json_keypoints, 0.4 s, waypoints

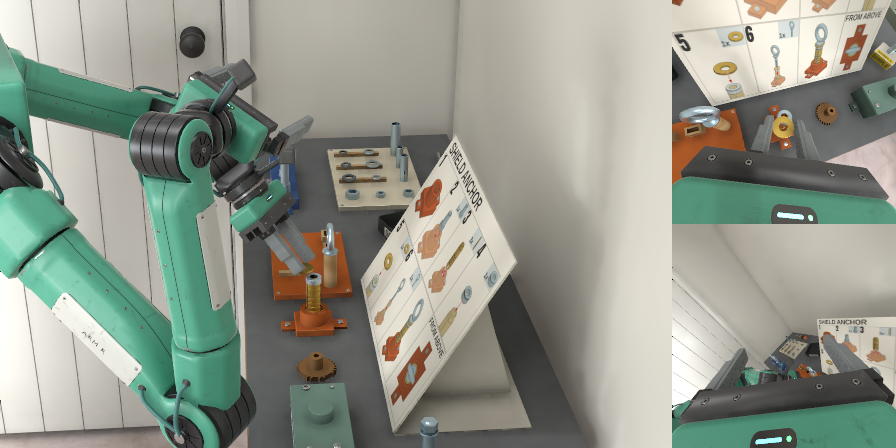R 415 -362 455, 75 65 -7, 57 -71 -42, 110. L 522 -192 116, 47 -46 -76, -69 -72 1, 30. Camera -7 -1615 951, 34 82 -45, 92 -38 0
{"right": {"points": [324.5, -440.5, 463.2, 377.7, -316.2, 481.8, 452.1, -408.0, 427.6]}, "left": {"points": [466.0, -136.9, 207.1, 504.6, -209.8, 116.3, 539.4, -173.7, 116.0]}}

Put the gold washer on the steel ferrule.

{"right": {"points": [324.6, -440.6, 463.1, 377.8, -316.3, 481.6, 452.3, -408.1, 427.6]}, "left": {"points": [477.4, -150.0, 197.7, 518.6, -220.6, 107.1, 549.4, -188.7, 107.1]}}
